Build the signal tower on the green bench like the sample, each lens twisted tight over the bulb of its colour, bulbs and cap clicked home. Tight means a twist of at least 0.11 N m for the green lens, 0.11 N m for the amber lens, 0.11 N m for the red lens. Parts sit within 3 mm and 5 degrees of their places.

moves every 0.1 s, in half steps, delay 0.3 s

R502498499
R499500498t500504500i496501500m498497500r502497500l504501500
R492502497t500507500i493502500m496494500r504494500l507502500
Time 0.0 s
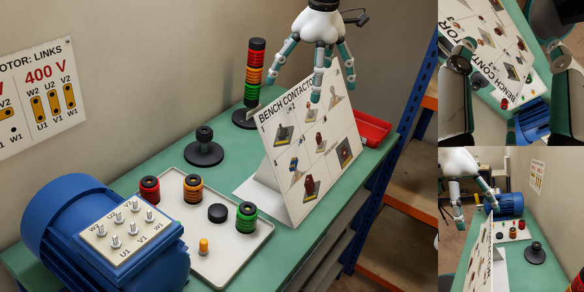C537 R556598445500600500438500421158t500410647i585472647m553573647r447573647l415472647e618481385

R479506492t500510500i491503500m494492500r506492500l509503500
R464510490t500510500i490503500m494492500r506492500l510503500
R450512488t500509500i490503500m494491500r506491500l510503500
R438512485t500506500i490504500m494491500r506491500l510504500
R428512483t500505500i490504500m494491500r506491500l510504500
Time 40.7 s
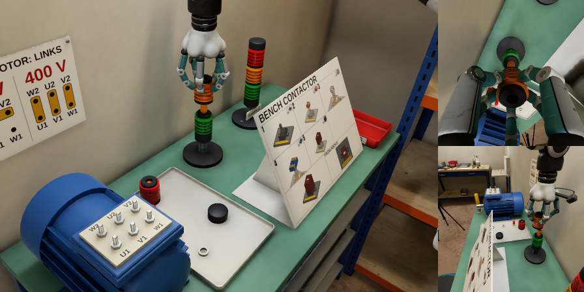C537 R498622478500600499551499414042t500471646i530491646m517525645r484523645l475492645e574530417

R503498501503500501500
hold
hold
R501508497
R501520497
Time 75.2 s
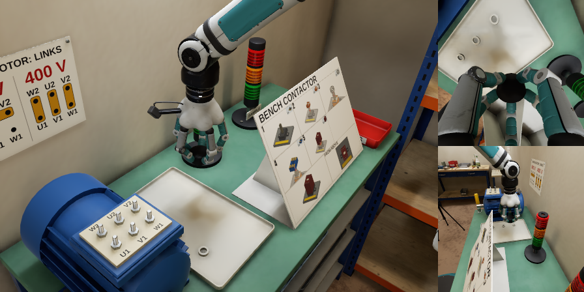C537 R497639435500600500568500573041t500473646i526492646m517523646r483524646l473492645e571516399

R509414569
R509422575
R508430582
R506444588
R503456590
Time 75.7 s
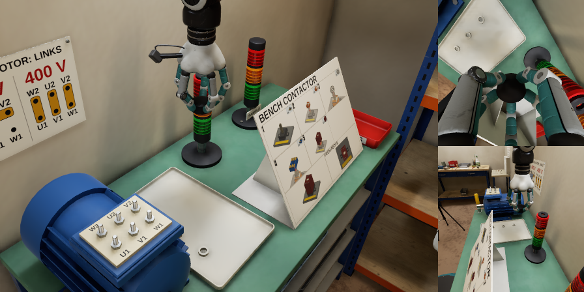C537 R498615454500600500568500573041t500473646i526492646m517523646r483524646l473492645e577512404

R501474581
R501488568
R501500544
R500506524
R501506511501500502500
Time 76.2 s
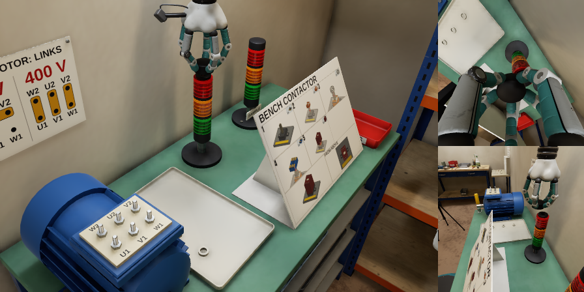C537 R498606476501600500568500573041t500473646i526492646m517523646r483524646l473492645e576523414

R504502503
hold
hold
R502504499
R500510500
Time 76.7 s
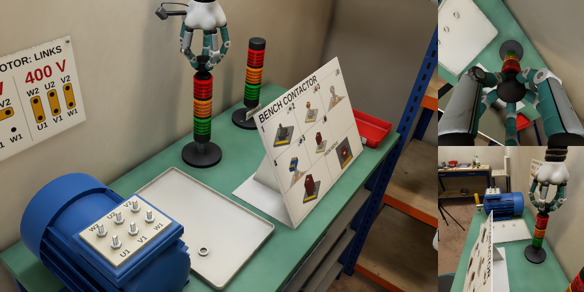C537 R498607479500600500568500573041t500473646i526492646m517523646r483524646l473492645e576526416

R500514500t500534477i455516461m472462462
R502514499
R504514498
R504512498
R504512500
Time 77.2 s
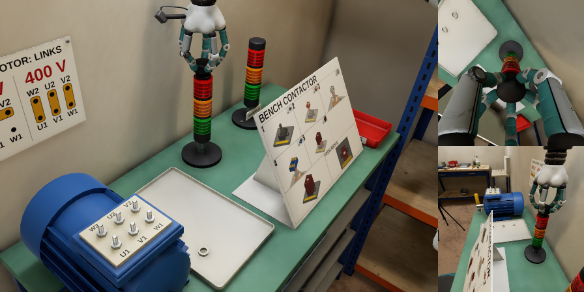C537 R497610479500600500568500573041t500473646i526492646m517523646r483524646l473492645e575527416

R504516500
R504522500
R502526499
R502534499
R502542499t500535476i455514461m473462463l543514464
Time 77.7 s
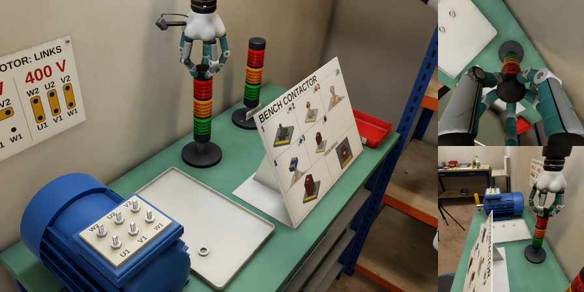C537 R497614479500600500568500573041t500473646i526492646m517523645r483524646l473492645e575528417

R502542499
hold
R502542499
hold
R502538499
R502520499
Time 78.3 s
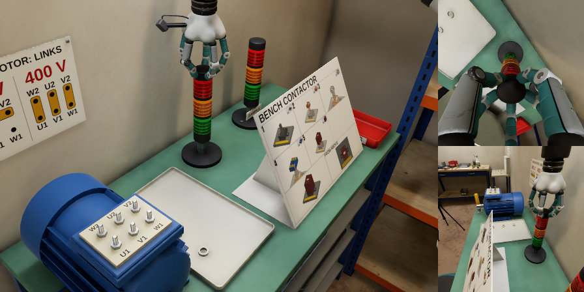C537 R497614479499600501568500573041t500473645i526492646m517524645r483524646l473492645e574530417

R502502499t500527484i463512474m478469476r523467475l535511477
R502498499t500510496i485505494m491488494r509487494l514504494
R502496499t500499500i499500500m500500501r500499500l501500500
Ri501500500m501500500r501500500l501500500
Rt500500499m500500499r501500499l501500499
Rt500500499i500500499m500500499r501500499l501500499
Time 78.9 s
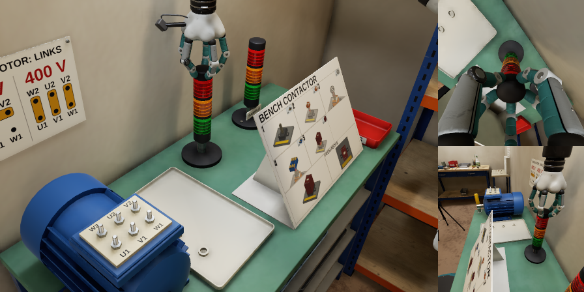C537 R497614479500600500568500573043t500472646i527492647m517525646r482525647l471491646e575529417

Rt500498499i502499499m501501499r499501499l499500499
Rt500493500i508497500m504505500r497504500l494498500
R504496498t500496501i505498500m503502500r499502500l497498500
R504486498t500495501i505498500m503504500r497504500l495498500
R504474498t500494501i506498500m504505501r496505500l493497501
R507462497t500490501i508497501m505508501r494507501l490497501
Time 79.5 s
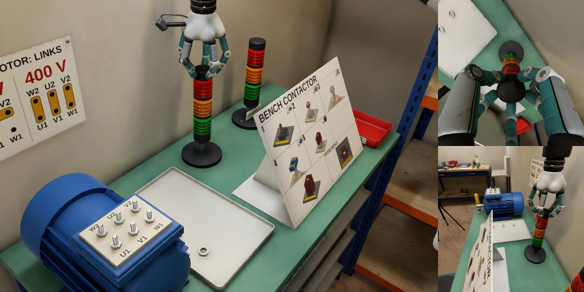C537 R497614479500600500568500573052t500467645i532490646m520528646r480528646l468490646e575528416

R514454493t500488501i511496501m507509501r494508501l489496501
R530450479t500488500i511496500m507510500r493509500l489496500
R549452463t500488500i512496500m507510500r493510500l488496500
R564460449t500489500i511496500m507509500r493509500l489496500
R572472446t500493500l493498500
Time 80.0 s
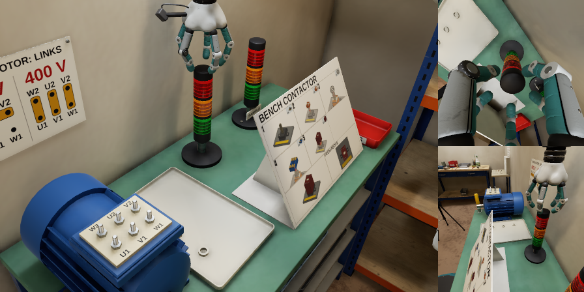C537 R499605478500600500568500573074t500454647i543486647m527537647r474536647l457486647e578520414

R563482452
R550488461m501501500
R535492472
R523492483
R513494494
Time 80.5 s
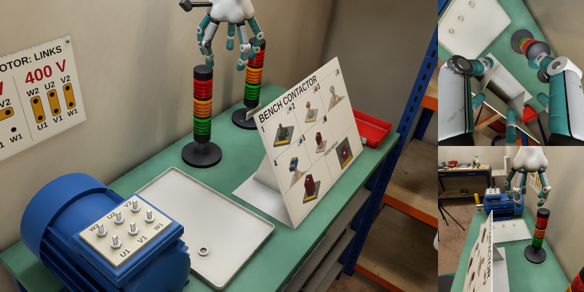C537 R515597465500600500568500573099t500442647i555482647m534547647r466546647l445482647e591500403

R506496499
hold
hold
hold
hold
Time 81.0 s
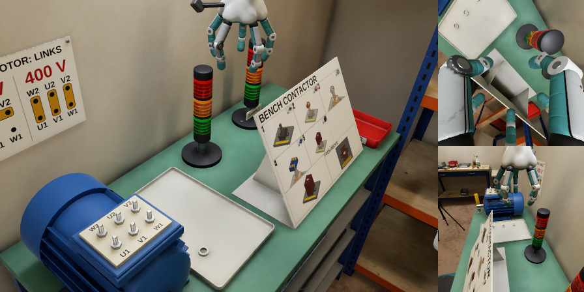C537 R519596462500600500568500573099t500442647i555482647m534547647r466546647l445482647e593498402

hold
hold
hold
hold
hold
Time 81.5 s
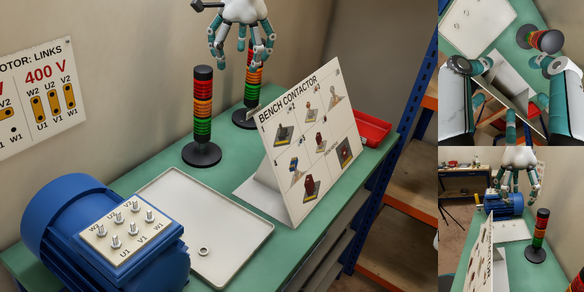C537 R519596462500600500568500573099t500442647i555482647m534547647r466546647l445482647e593498402

hold
hold
hold
hold
hold
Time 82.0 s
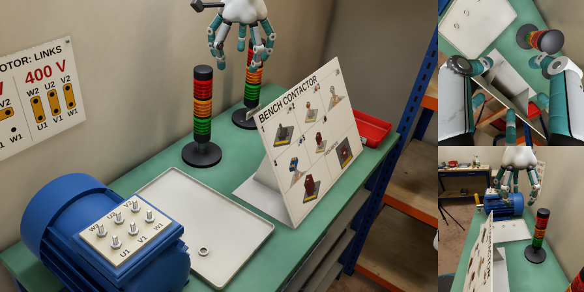C537 R519596462500600500568500573099t500442647i555482647m534547647r466546647l445482647e593498402

done
